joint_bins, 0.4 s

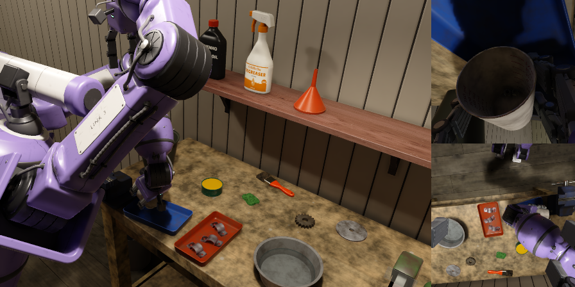R joints 162 59 -78 99 -37 107 -95, 338 -5 586, 0 0 -100, 0 100 0, 128. L joints 124 44 -126 122 81 -85 -158, 437 214 69, 10 66 -74, -97 -9 -21, 71. Torso joints 462. Camera 46 -829 881, 47 74 -48, 85 -52 4

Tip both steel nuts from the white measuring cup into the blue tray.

128 128 128 128 128 128 128 255 122 105 125 110 143 108 126 132 128
